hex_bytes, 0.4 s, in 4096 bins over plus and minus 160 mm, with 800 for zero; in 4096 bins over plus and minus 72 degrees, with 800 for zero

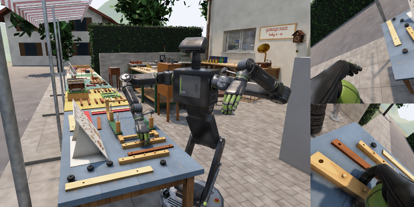R -69 575 1239, -1 100 -2, 39 -2 -92, 41, tips 15 19 124, 24 75 125, 6 75 125, -10 40 66, -22 39 60. L 353 281 970, 0 100 0, 69 0 72, 96, tips 15 12 123, 21 -106 124, 4 -106 125, -13 -107 122, -28 -104 102. Base. Camera 592, 0 25 97, 100 0 0

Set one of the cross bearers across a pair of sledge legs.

800800800800800800AC080183F8008027C48028007C1800800800800800800800800800800800800800000800800800800800800800800800800800800800800800800800800
